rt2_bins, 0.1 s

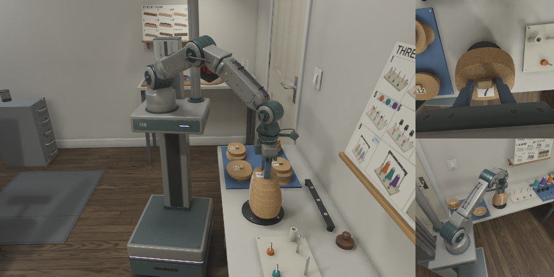R 498 490 169, 0 0 -100, 99 13 0, 44. Base. Camera 1455 407 740, -90 -12 -42, -12 99 -2

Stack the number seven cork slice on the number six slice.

0 128 128 128 128 128 128 153 128 128 128
